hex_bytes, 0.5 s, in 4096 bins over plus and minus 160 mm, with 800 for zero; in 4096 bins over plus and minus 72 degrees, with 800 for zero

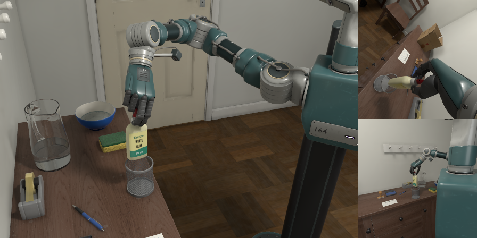R -106 494 822, -30 95 -9, 29 0 -96, 19, tips 15 28 124, 24 62 126, 6 62 125, -10 42 56, -22 42 51. Camera 742, 1 52 86, 100 -1 0

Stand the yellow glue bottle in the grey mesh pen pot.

8E18279CD800800800F52800800800800800800800800800800800800800800800
